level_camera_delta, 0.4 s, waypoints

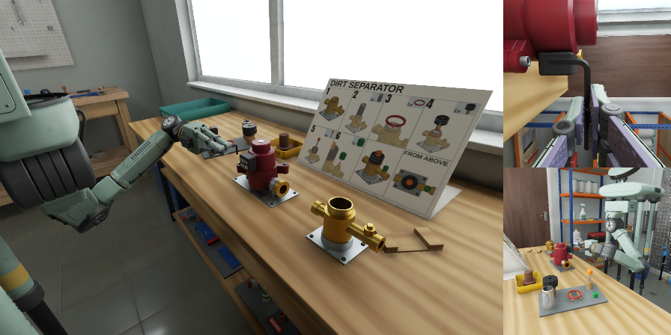R -99 253 629, 71 6 -70, 2 -100 -6, 4. Base. Camera 390, -3 45 89, 100 7 0

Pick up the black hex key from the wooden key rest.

R505513494493500497496 B500500500
